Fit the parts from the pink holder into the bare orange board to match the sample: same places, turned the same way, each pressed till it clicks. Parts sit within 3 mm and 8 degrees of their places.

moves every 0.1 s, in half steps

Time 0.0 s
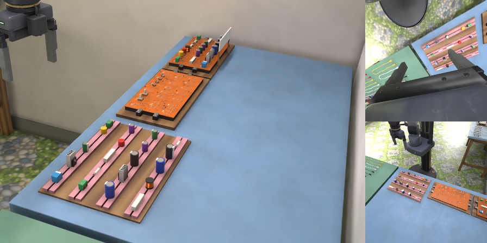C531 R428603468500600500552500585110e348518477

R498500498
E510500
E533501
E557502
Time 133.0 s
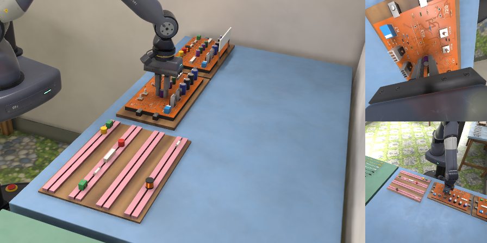C531 R496666566500600500406500534014e440546557

R497496499
hold
hold
R497496499500500500514
hold
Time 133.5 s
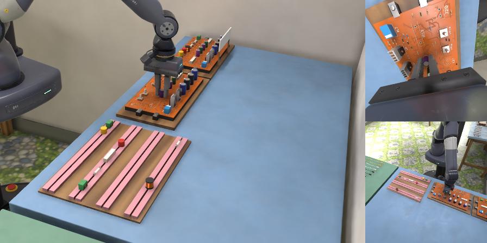C531 R496666566500600500406500534021e440545557

hold
hold
hold
hold
R499482498
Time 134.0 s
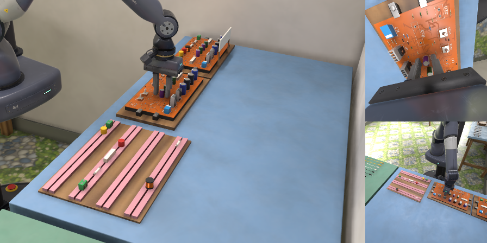C531 R496666566500600500406500534028e440545557

R498464495
R491450480
R483444462
R473458435
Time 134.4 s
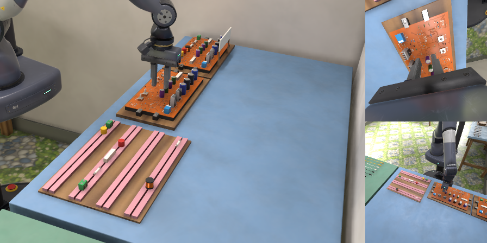C531 R494655560500600500406500534028e434539554

R467480416500500500495
R462494405
R461498404
R461498404
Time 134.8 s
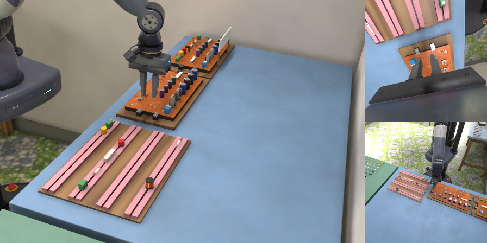C531 R487654542500600500406500534023e429534544

R461498404
R461498404
R462500405
R463500403
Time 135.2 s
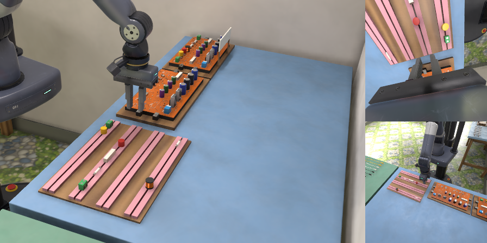C531 R478654518500600500406500534023e425532534

R461498404
R461498404
R462500407
R465504413
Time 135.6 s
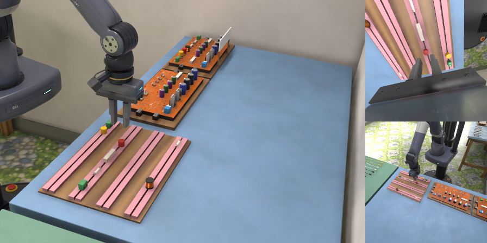C531 R470654497500600500406500534023e421532524

R469508422
R475516441
R483522462
R492520482500500500500
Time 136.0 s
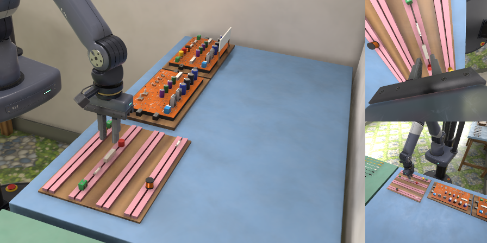C531 R466657486500600500406500534023e420535516

R498512495
hold
R498500501
hold
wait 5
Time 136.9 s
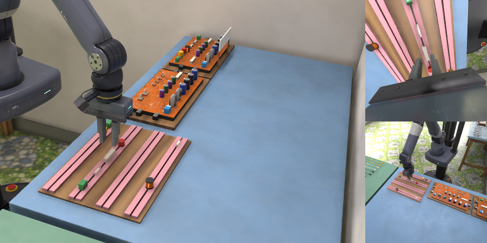C531 R466659486500600500406500534023e421536515

R498512501
R498526501
R498538501
R498542501
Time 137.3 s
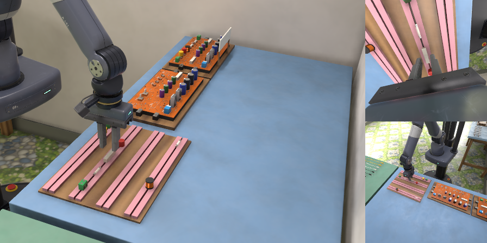C531 R465664486500600500406500534023e424538513

R498532501
R500518500
hold
R497500499
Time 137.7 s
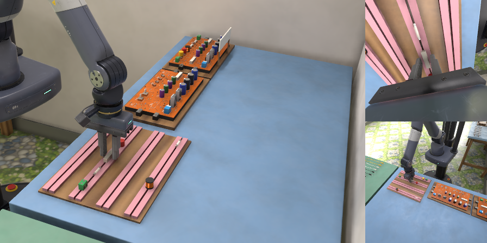C531 R466669486500600500406500534023e426541512

R497498499500500500476
hold
hold
hold
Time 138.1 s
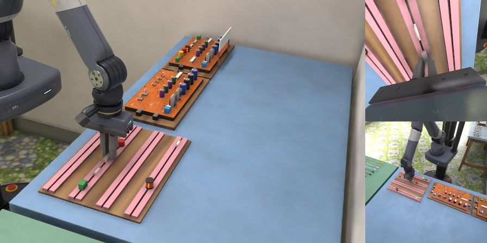C531 R466669485500600500406500534010e426541511

hold
hold
R498480501
R498458501
R500436504
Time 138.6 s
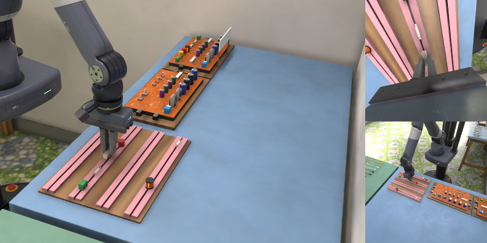C531 R466666486500600500406500534010e424539513

R504422514
R515432544
R527458574
R535480592
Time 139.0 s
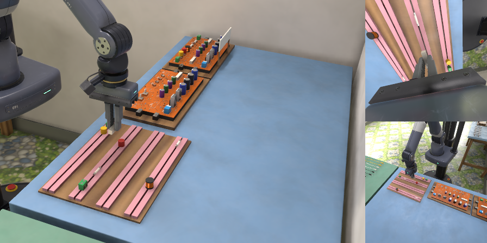C531 R469652495500600500406500534010e419532522

R538494599
R538498604
R538500604
R540500603
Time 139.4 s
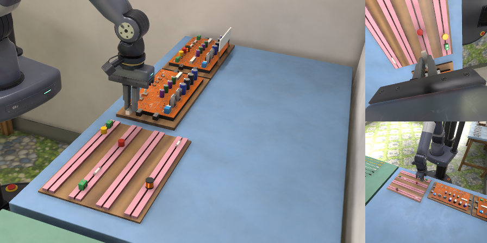C531 R478651517500600500406500534010e422531533

R540500603
R538498604
R536502600500502500500
R536514594
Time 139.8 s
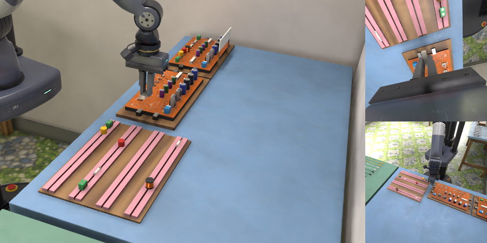C531 R486651540499600499406500535010e427533543

R530530581
R518542549
R506546519
R500536504
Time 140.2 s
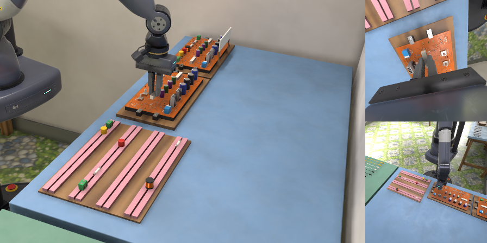C531 R491658552499600499406499535010e435539549

R498520501
hold
hold
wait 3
R498498496
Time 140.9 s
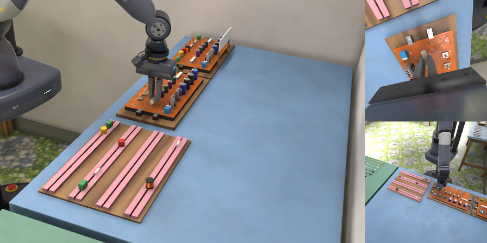C531 R491662553499600500406500535010e436541550

R498498495
hold
hold
hold
R497504499
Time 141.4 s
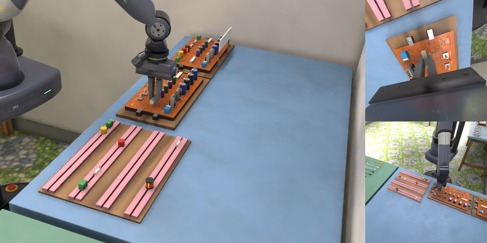C531 R491662552499600500406499535010e436540549

R496508500
R496510500
R497508499
R499508498
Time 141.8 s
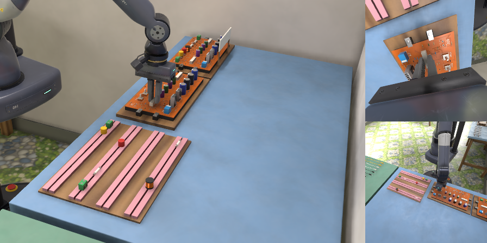C531 R491664552499600500406499535010e437542549

R497506499
R497508499
R497512499
R497516499500500500500
